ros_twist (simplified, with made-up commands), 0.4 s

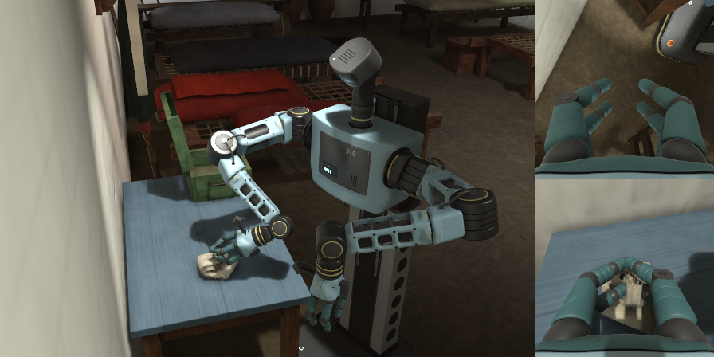R 460 -178 69, 70 -57 -44, -63 -77 0, 0, tips 18 -2 131, 19 6 133, -19 18 128, -19 -1 123. L 454 278 151, 0 0 -100, -96 -29 0, 35, tips 19 26 131, 19 -26 131, -19 -26 131, -19 26 131. Base. Camera 1121 874 1013, -56 -68 -48, -77 64 0

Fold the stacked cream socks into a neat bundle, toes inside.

right_twist: {linear: {x: 0.001, y: -0.004, z: -0.001}, angular: {x: 0.00, y: 0.00, z: 0.00}}
right_gripper: {position: 0.000}
right_thumb: {thumb_x: 0.000, thumb_y: 0.000, thumb_z: 0.000}
right_index: {index_x: 0.000, index_y: 0.000, index_z: 0.000}
right_middle: {middle_x: 0.000, middle_y: 0.000, middle_z: 0.000}
right_ring: {ring_x: 0.000, ring_y: 0.000, ring_z: 0.000}
left_twist: {linear: {x: 0.000, y: 0.000, z: 0.000}, angular: {x: 0.00, y: 0.00, z: 0.00}}
left_gripper: {position: 0.035}
left_thumb: {thumb_x: 0.000, thumb_y: 0.000, thumb_z: 0.000}
left_index: {index_x: 0.000, index_y: 0.000, index_z: 0.000}
left_middle: {middle_x: 0.000, middle_y: 0.000, middle_z: 0.000}
left_ring: {ring_x: 0.000, ring_y: 0.000, ring_z: 0.000}
cmd_vel: {linear: {x: 0.000, y: 0.000}, angular: {z: 0.000}}
